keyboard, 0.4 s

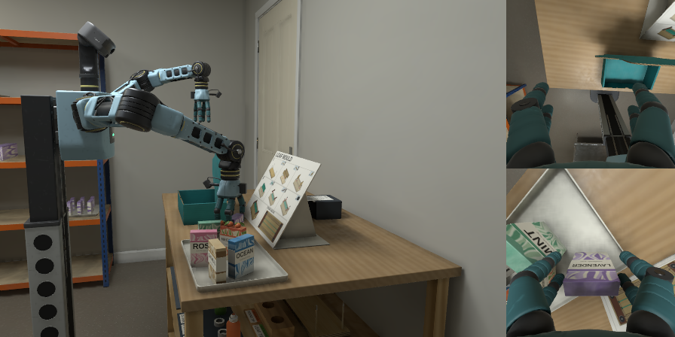R -68 330 1129, 0 100 0, 35 0 94, 80, tips 19 -48 131, 19 48 131, -19 48 131, -19 -48 131. L -232 24 1709, 0 100 0, 31 0 -95, 112, tips 19 66 131, 19 -66 131, -19 -66 131, -19 66 131. Base. Camera 414, 0 14 99, 100 -1 0

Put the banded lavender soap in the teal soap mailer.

R> x19 thumb 0 11 0 index 0 -9 -1 middle 0 -6 0 ring 0 10 0
